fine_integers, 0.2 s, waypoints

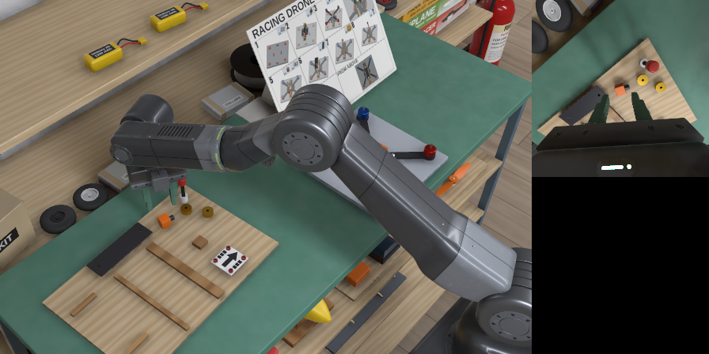R 728 202 940, 0 0 -100, -46 -89 0, 40. Base. Camera -73 733 2004, 47 -50 -73, -72 -70 1
72809,20228,93972,30489,-7460,10,3977,0,0,0

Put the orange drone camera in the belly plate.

72843,20294,93055,30537,-7465,40,3976,9,15,0
